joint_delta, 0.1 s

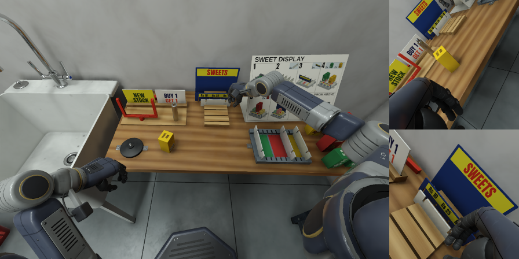R joints 53 75 -89 75 65 -44 14, 642 -281 98, 12 3 -99, 97 21 12, 13, tips 15 33 125, 24 60 125, 6 61 126, -10 40 66, -21 40 59. L joints 29 2 -6 133 36 -112 -43, 332 200 102, 1 0 -100, -77 64 0, 14, tips 15 -32 124, 24 -61 126, 7 -60 125, -10 -40 66, -22 -40 59. Torso joints 540. Base. Camera 107 -13 615, 61 -10 -78, -16 -99 0

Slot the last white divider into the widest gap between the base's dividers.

R385502504446323459764499t501501499i500500500m500500500r500500500l499500499 L500500500500501500500500r500500500l500500500 B500500500
